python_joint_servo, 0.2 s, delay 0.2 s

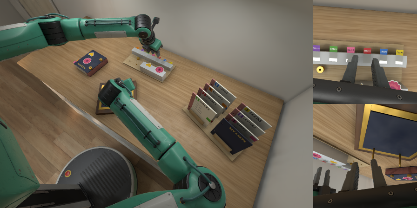R joints 61 27 -85 117 32 -64 24, 519 59 105, 46 49 -74, -87 42 -27, 24. L joints 69 19 -73 66 52 -76 50, 790 131 84, 36 4 -93, 8 -100 -1, 27. Torso joints 664. Base. Camera 344 -337 659, 33 36 -87, 70 -71 -3
right.servo_j([1.057, 0.463, -1.486, 2.042, 0.566, -1.109, 0.427])
right.gripper.move(0.024)
left.servo_j([1.201, 0.340, -1.282, 1.150, 0.900, -1.328, 0.875])
left.gripper.move(0.027)
torso.move(0.664)
base.move(0.000, 0.000, 0.000)

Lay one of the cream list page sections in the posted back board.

right.servo_j([1.092, 0.650, -1.496, 2.039, 0.231, -0.679, 0.130])
left.servo_j([1.193, 0.282, -1.280, 1.045, 0.824, -1.273, 0.975])
